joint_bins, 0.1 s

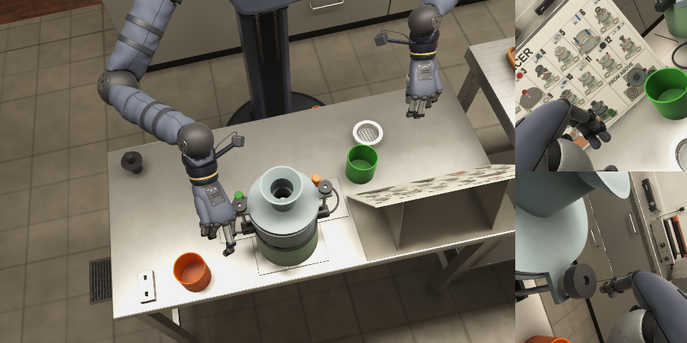R joints 41 47 -36 98 32 -73 5, 619 -347 235, 12 -38 -92, 95 31 -1, 96, tips 15 -11 123, 23 103 125, 6 105 125, -10 40 66, -22 39 59. L joints 50 70 -76 128 34 -55 56, 442 234 171, 0 0 -100, -96 27 0, 27, tips 15 -26 124, 23 -68 126, 6 -68 125, -10 -40 66, -21 -39 60. Torso joints 773. Base. Camera 1023 -286 1178, -47 7 -88, 32 94 -9

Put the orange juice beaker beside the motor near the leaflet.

120 131 126 123 118 142 126 255 128 128 128 128 128 128 128 128 128 128 128 128 128 128 128 128 128 128 128 128 128 128 72 128 128 128 128 128 128 128 128 128 128 128 128 128 128 128 128 128 128 128
